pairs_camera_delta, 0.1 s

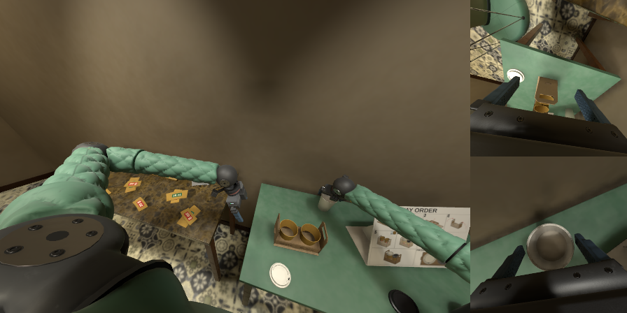R 553 231 916, 22 43 88, 89 29 -36, 99. L 35 237 725, 33 78 54, 21 -62 76, 110. Base. Camera 874, 0 -78 -63

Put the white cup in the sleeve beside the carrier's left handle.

R: position x=+0 y=+0 z=-1 rotation rx=+0.3 ry=+0.2 rz=+0.1 | L: position x=+0 y=+0 z=+0 rotation rx=+0.0 ry=+0.0 rz=+0.1 | base forward=+0 left=+0 turn_left=+0.0
